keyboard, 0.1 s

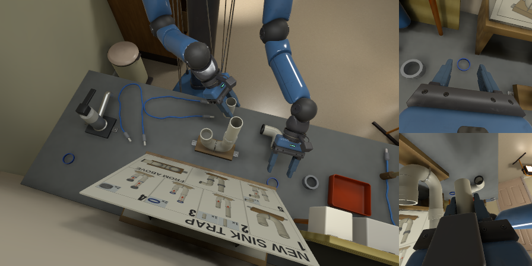R 117 619 339, 55 75 -37, 56 -1 83, 39. L 286 701 137, -21 64 -74, -96 0 27, 59. Base. Camera 767, 0 93 37, 100 0 0

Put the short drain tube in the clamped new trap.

R> a20 r9 s6 e2 x10 L> f1 s1
